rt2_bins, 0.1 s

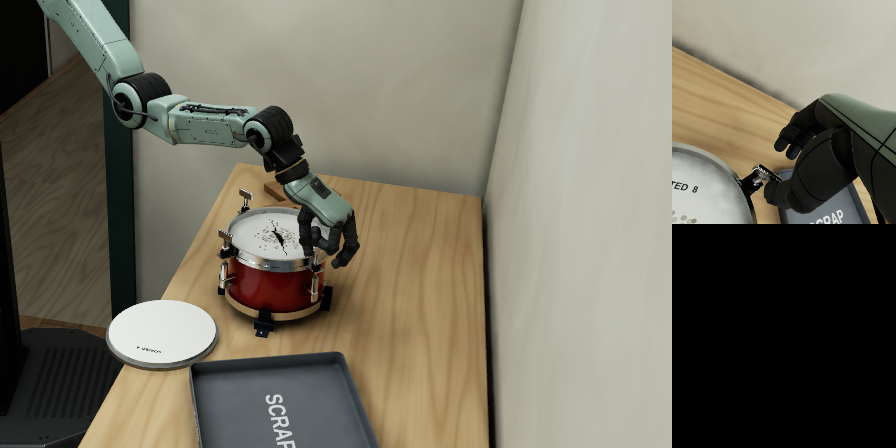R 680 -494 996, 0 0 -100, 88 -47 0, 41, tips 19 25 149, 31 85 150, 8 86 150, -14 49 79. Base. Camera 498 -1891 1848, 12 86 -49, 99 -9 9

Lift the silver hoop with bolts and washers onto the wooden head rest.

0 133 126 128 128 128 128 167 128 128 128 128 128 128 128 128 128 128 128 128 128 128 128
